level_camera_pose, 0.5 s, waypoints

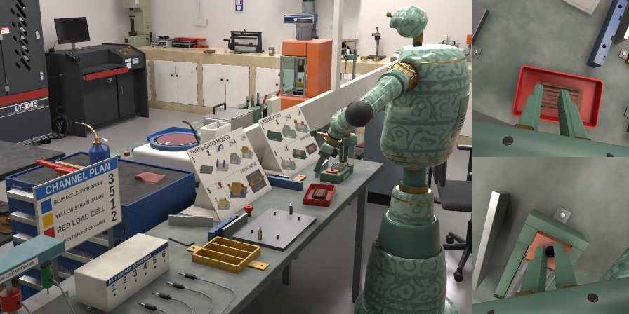R 501 804 2564, -1 100 0, 98 1 18, 12. L 328 726 2199, -39 91 13, 32 0 95, 21. Base. Camera 1669, 0 29 96, 100 1 0
R625701891499600500598501518012 L582682800461591513532500595021 B500500500

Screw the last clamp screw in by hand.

R626701891500600500560500420000
